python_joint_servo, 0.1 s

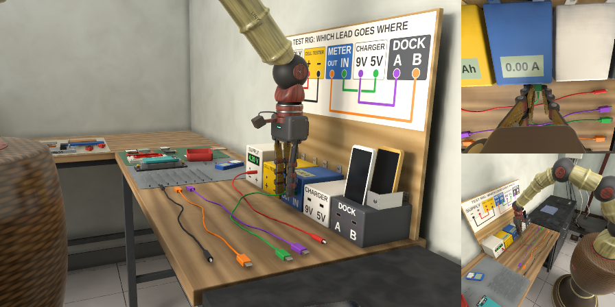R joints 34 40 27 72 0 42 1, 595 -373 61, 0 0 -100, -57 -82 0, 16. Torso joints 266. Base. Camera -233 -738 328, 83 53 -20, 54 -84 0
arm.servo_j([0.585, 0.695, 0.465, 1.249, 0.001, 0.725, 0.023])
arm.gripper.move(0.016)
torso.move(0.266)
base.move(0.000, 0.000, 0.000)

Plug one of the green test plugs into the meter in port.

arm.servo_j([0.583, 0.690, 0.468, 1.254, -0.002, 0.718, 0.036])
arm.gripper.move(0.000)
